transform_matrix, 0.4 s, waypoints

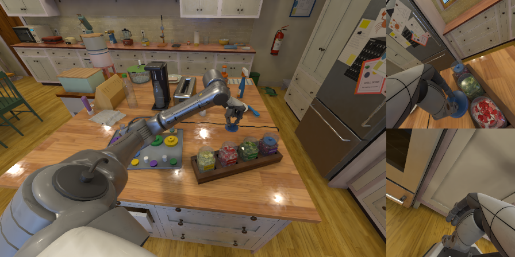R -20 -318 472, 0 1 -100, -93 -37 0, 30, tips 15 28 134, 25 74 135, 6 74 135, -11 74 131. L 675 213 1168, -1 0 -100, -80 60 1, 3, tips 16 -37 134, 17 -63 135, 7 -48 68, -11 -47 60. Base. Head 35 40. Camera 123 50 1600, 63 44 -65, 57 -82 0
right matrix: 0.373 -0.928 0.002 -0.020 -0.928 -0.373 0.005 -0.318 -0.004 -0.004 -1.000 0.472; gripper: 0.030; thumb: 0.015 0.028 0.134; index: 0.025 0.074 0.135; middle: 0.006 0.074 0.135; ring: -0.011 0.074 0.131
left matrix: -0.602 -0.799 -0.011 0.675 -0.799 0.602 -0.001 0.213 0.007 0.008 -1.000 1.168; gripper: 0.003; thumb: 0.016 -0.037 0.134; index: 0.017 -0.063 0.135; middle: 0.007 -0.048 0.068; ring: -0.011 -0.047 0.060
base: 0.000 0.000 0.000
head: 0.612 0.699

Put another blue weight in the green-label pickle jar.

right matrix: 0.373 -0.928 0.004 -0.019 -0.928 -0.373 0.005 -0.319 -0.003 -0.005 -1.000 0.472
left matrix: -0.686 -0.728 0.000 0.727 -0.728 0.686 -0.001 0.119 0.000 -0.001 -1.000 1.175; gripper: 0.000; thumb: 0.016 -0.050 0.130; index: 0.019 -0.050 0.131
